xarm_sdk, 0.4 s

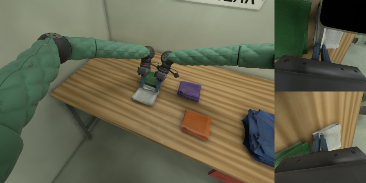R 731 -130 842, -42 27 -86, -79 35 50, 4. L 774 -38 842, -48 15 -86, -78 38 50, 7. Base. Head 0 48. Camera 146 -3 1490, 66 0 -75, 0 -100 0
right.set_servo_cartesian([731.5, -130.4, 842.1, 149.9, 3.9, -116.2])
right.set_gripper_position(34)
left.set_servo_cartesian([774.1, -37.8, 841.9, 150.1, -4.0, -113.9])
left.set_gripper_position(58)
base.move(0.0, 0.0, 0.0)
head.move(-0.1, 48.1)

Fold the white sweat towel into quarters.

right.set_servo_cartesian([731.6, -129.2, 841.4, 149.8, 3.8, -116.1])
right.set_gripper_position(0)
left.set_servo_cartesian([774.4, -35.7, 841.2, 150.1, -4.0, -113.9])
base.move(0.1, -0.1, 0.0)
